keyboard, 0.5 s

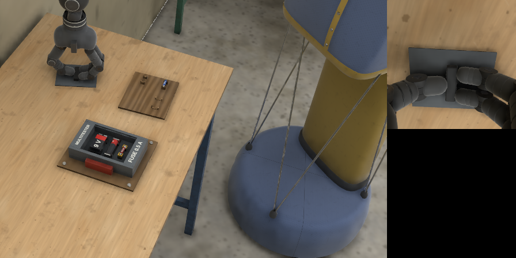R -197 1238 1334, 0 100 1, 100 0 3, 10, tips 0 -17 158, 15 15 160, -15 16 159. Base. Camera 1243, 8 73 68, 99 -10 0

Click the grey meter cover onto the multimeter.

> d8 r46 s19 k5 e1 j6 x10
